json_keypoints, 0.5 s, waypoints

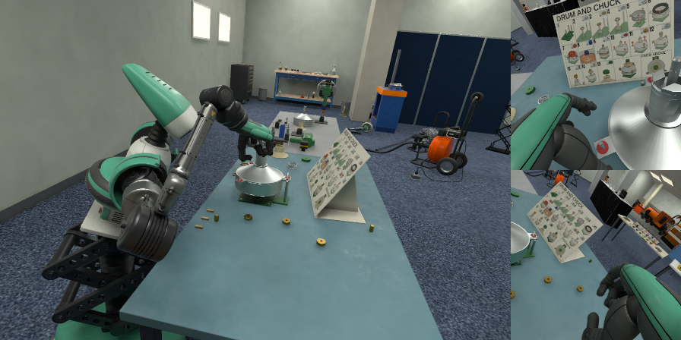R 421 -306 316, 14 13 -98, 97 19 16, 15, tips 17 26 106, 17 68 107, 7 43 74, -10 40 66, -21 39 59. L 532 194 161, 5 -35 -94, -99 -10 -1, 96, tips 16 11 123, 23 -105 125, 6 -103 126, -10 -40 66, -22 -39 59. Base. Camera 218 -1064 598, 24 90 -37, 97 -22 8
{"right": {"points": [404.4, -321.4, 433.6, 404.0, -309.6, 312.9, 437.9, -302.7, 318.6], "thumb": [16.8, 25.7, 106.4], "index": [17.2, 68.2, 107.5], "middle": [6.6, 43.3, 74.4], "ring": [-9.9, 40.0, 65.8], "little": [-21.2, 39.3, 59.2]}, "left": {"points": [526.3, 236.3, 273.4, 474.1, 188.6, 160.5, 589.5, 200.2, 161.8], "thumb": [15.7, 11.0, 123.4], "index": [23.4, -105.1, 124.5], "middle": [6.0, -103.4, 125.8], "ring": [-10.1, -40.1, 65.8], "little": [-21.7, -39.0, 59.1]}, "base": [0.0, 0.0, 0.000]}

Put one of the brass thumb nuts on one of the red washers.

{"right": {"points": [404.3, -321.4, 433.7, 403.8, -309.5, 313.0, 437.9, -302.7, 318.6], "thumb": [16.8, 25.3, 106.6], "index": [17.2, 68.4, 107.6], "middle": [6.6, 43.3, 74.5], "ring": [-10.1, 40.3, 65.5], "little": [-20.9, 39.2, 59.1]}, "left": {"points": [525.8, 234.8, 311.3, 483.4, 189.6, 197.8, 579.5, 198.5, 199.4], "thumb": [15.4, -3.8, 124.3], "index": [23.5, -92.7, 125.3], "middle": [6.3, -93.0, 125.1], "ring": [-10.2, -40.1, 65.7], "little": [-21.5, -39.0, 59.1]}}
